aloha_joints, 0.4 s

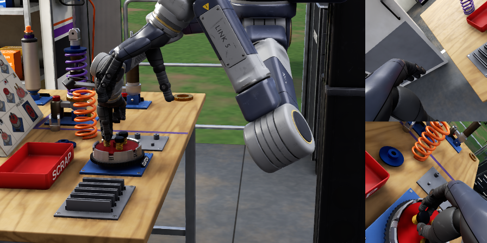R joints 10 77 -101 75 58 -106 143, 503 -112 88, 0 0 -100, 24 -97 0, 17, tips 13 31 124, 24 63 125, 6 63 125, -10 40 59, -21 40 54. L joints -85 -66 143 127 85 -111 15, 304 370 328, 0 0 -100, -100 0 0, 96, tips 15 12 123, 21 -106 124, 4 -106 125, -13 -107 122, -28 -104 102. Torso joints 566. Base. Camera 61 1433 603, 14 -95 -29, -99 -15 -1
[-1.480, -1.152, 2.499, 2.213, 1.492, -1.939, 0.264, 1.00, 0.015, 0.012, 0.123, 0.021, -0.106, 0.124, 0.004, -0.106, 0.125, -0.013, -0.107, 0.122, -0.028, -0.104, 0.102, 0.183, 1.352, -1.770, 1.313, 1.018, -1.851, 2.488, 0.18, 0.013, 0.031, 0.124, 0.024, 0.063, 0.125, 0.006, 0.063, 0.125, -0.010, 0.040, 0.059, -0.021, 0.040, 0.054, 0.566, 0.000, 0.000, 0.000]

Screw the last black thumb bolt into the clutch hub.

[-1.482, -1.160, 2.506, 2.211, 1.500, -1.941, 0.269, 1.00, 0.015, 0.012, 0.123, 0.021, -0.106, 0.124, 0.004, -0.106, 0.125, -0.013, -0.107, 0.122, -0.028, -0.104, 0.102, 0.127, 1.368, -1.757, 1.184, 1.145, -1.899, 2.645, 0.23, 0.012, 0.027, 0.124, 0.023, 0.066, 0.125, 0.006, 0.066, 0.125, -0.010, 0.040, 0.059, -0.021, 0.040, 0.055, 0.564, 0.000, 0.000, 0.000]
